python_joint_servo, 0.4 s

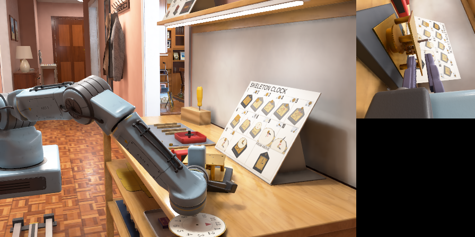R joints 63 75 20 63 -83 -116 -5, 549 -360 67, 52 85 -1, 0 1 100, 16. Torso joints 504. Base. Camera 171 -1254 387, 32 93 -19, 94 -33 0
arm.servo_j([1.092, 1.308, 0.342, 1.093, -1.444, -2.027, -0.094])
arm.gripper.move(0.016)
torso.move(0.504)
base.move(0.000, 0.000, 0.000)

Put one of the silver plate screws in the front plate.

arm.servo_j([1.121, 1.141, 0.332, 1.239, -1.404, -1.943, -0.057])
